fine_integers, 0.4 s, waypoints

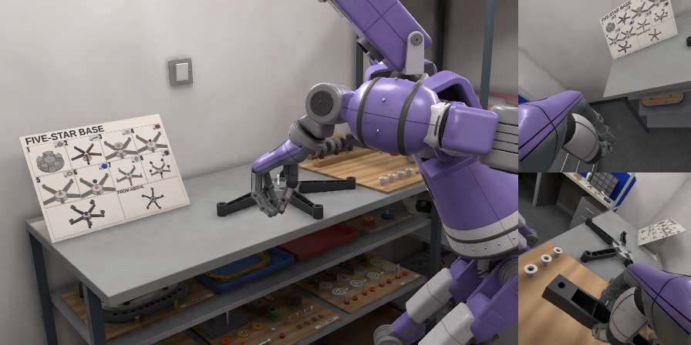R 98 -618 109, 1 -1 -100, 74 68 0, 25, tips 15 27 124, 23 67 125, 7 66 125, -10 41 57. L 380 338 222, 0 0 -100, -97 24 0, 0, tips 14 -41 123, 22 -50 125, 4 -50 125, -13 -51 122. Base. Camera 320 1303 582, 9 -95 -29, -100 -8 -4
9837,-61785,10863,12579,28679,-20,2455,1490,2676,12394,2321,6653,12508,693,6610,12510,-985,4102,5741,37997,33775,22231,-19385,24713,38,0,1396,-4120,12317,2170,-5022,12541,417,-4968,12502,-1299,-5108,12168,0,0,0

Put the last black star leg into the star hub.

16673,-58760,15536,12447,28745,12,1077,1785,5564,11320,2131,5077,12019,539,5210,11922,-982,4119,5700,38040,33753,22196,-19284,24858,31,7,1489,-4355,12254,2130,-4760,12470,428,-4856,12443,-1300,-5102,12170,-47,-9,-3
